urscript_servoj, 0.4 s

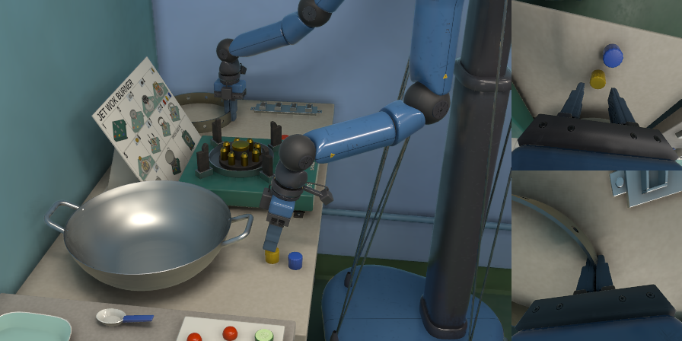R joints 23 30 38 0 -68 -100, 533 -410 15, 0 0 -100, -97 24 0, 7. L joints 26 -8 96 8 -77 -35, 405 337 59, 24 -4 -97, 15 99 0, 45. Torso joints 785. Base. Camera 409 1467 866, 2 -87 -49, -100 -1 -2
servoj([0.4068, 0.5207, 0.6631, 0.0031, -1.1845, -1.7412]) # right
rq_move(235) # right
servoj([0.4470, -0.1422, 1.6757, 0.1410, -1.3354, -0.6137]) # left
rq_move(134) # left
set_torso([0.785])
set_base([0.000, 0.000, 0.0000])

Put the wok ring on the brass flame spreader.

servoj([0.4060, 0.4200, 1.0070, 0.0026, -1.4258, -1.7441]) # right
rq_move(254) # right
servoj([0.4521, -0.1445, 1.6778, 0.1438, -1.3350, -0.6191]) # left
set_base([0.000, 0.000, -0.0001])
